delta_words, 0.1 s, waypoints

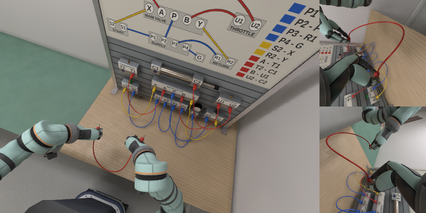R -12 545 158, 29 85 44, -82 -1 57, 1, tips 12 31 105, 13 52 106, 6 38 53. L -192 600 214, -5 83 55, -99 -9 6, 2, tips 12 -30 104, 15 -50 106, 6 -38 53. Base. Camera 809, 9 86 50, 99 -11 0

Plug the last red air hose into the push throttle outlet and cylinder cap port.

R left 5 up 41 near 26 tipaway 1 ccw 15 tipright 4 close 1t501514495i502485495m500500500 L right 19 up 27 near 30 tipaway 1 cw 15 tipright 3 close 2t502487495i501514495m500500500 B500500500
